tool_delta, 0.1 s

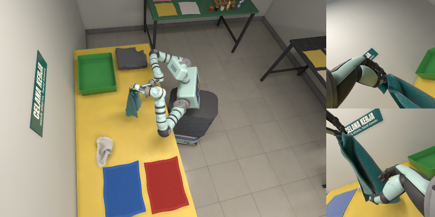R -45 1269 829, -13 34 -93, -99 0 14, 46, tips 13 10 104, 18 69 106, 3 68 105. L -114 1099 755, -63 77 15, 74 64 -19, 0, tips 12 -34 104, 18 -46 105, 3 -44 107. Base. Camera 1532, 8 87 49, 100 -9 0

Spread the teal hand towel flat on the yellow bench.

R500500515501500500500t500500500i500500500m500500500 L500500500t507461472i498526484m502518488 B500500500
